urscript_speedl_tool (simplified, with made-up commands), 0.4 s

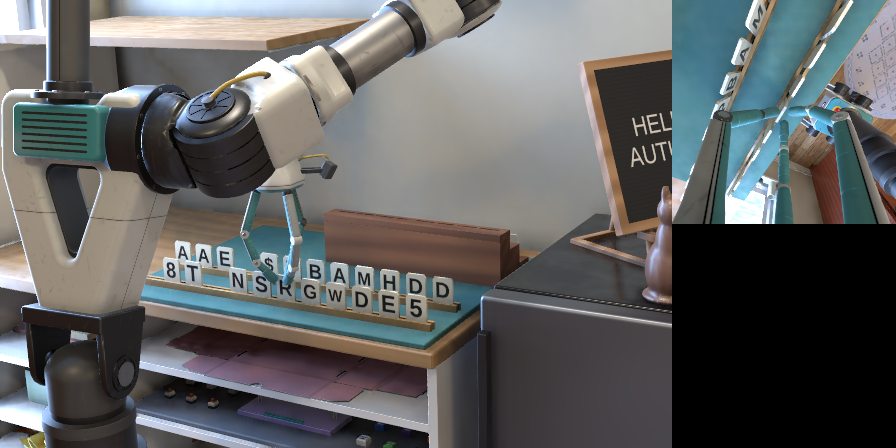R -110 551 1700, 0 100 0, -52 0 -86, 15, tips 0 -14 199, 12 7 199, -12 7 199. Base. Camera 615, -1 27 96, 100 5 0

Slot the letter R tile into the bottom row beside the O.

speedl(in_tool([0.000, -0.002, 0.022, 0.00, 0.00, 0.00]), a=5)
rq_move(249)
set_thumb([0.000, 0.011, 0.000])
set_index([-0.009, -0.006, 0.000])
set_middle([0.012, -0.006, 0.000])
set_base([0.000, 0.000, 0.000])
